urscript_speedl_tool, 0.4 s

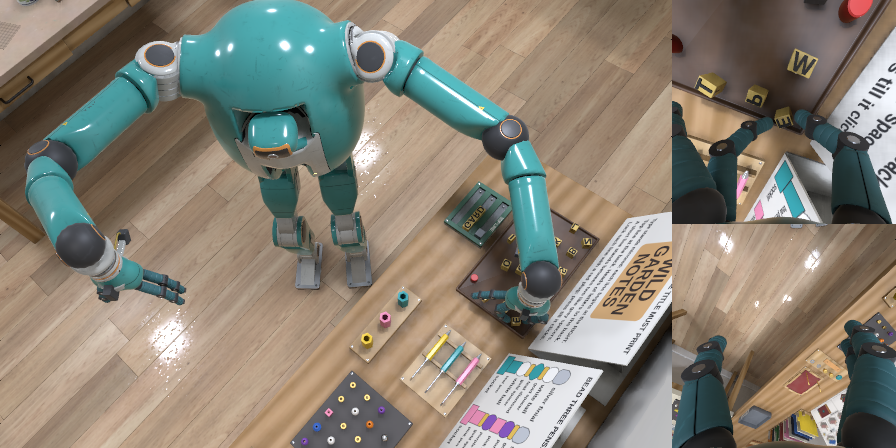R -500 1022 383, 0 100 0, 100 0 0, 126, tips 0 -75 146, 12 74 147, -12 74 147. L 254 1329 409, -4 100 0, 93 4 -36, 65, tips 0 21 145, 12 -103 128, -12 -20 147. Base. Camera 1361, -11 89 45, 99 12 0

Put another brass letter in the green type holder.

speedl(in_tool([0.000, 0.000, 0.000, 0.00, 0.00, 0.00]), a=5) # right
rq_move(0) # right
set_thumb([0.000, 0.000, 0.000]) # right
set_index([0.000, 0.000, 0.000]) # right
set_middle([0.000, 0.000, 0.000]) # right
speedl(in_tool([0.000, 0.000, 0.000, 0.00, 0.00, 0.00]), a=5) # left
rq_move(139) # left
set_thumb([0.000, -0.012, 0.000]) # left
set_index([0.000, 0.000, 0.000]) # left
set_middle([0.000, 0.018, 0.002]) # left
set_base([0.000, 0.000, 0.000])
